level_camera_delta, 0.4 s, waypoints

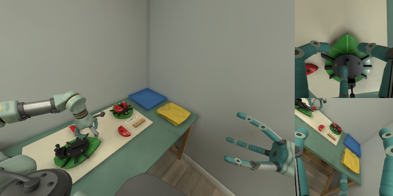R 294 292 211, -75 12 65, 63 -18 76, 142, tips 0 -82 147, 71 41 147, -71 41 147. L -322 481 377, 3 100 5, 83 0 -56, 60, tips 0 38 140, 33 -19 140, -33 -19 140. Base. Camera 585, 0 53 85, 100 0 0

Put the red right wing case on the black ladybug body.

R500500500500500500500 L634544567507565500501t500500500i500500500m500500500 B500500500
